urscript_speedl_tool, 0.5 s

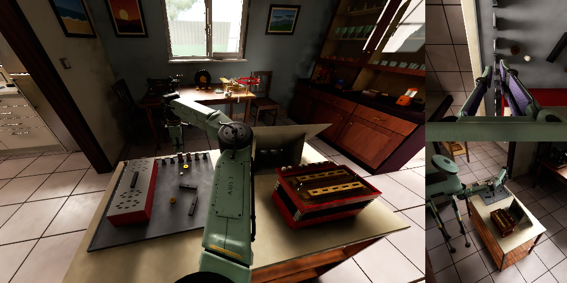R -178 460 590, 0 100 0, 19 0 -98, 14. Base. Camera 571, 0 58 82, 100 0 0

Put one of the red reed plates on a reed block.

speedl(in_tool([-0.004, -0.003, 0.036, 0.00, 0.00, 0.00]), a=5)
rq_move(224)
set_base([0.000, 0.000, 0.000])
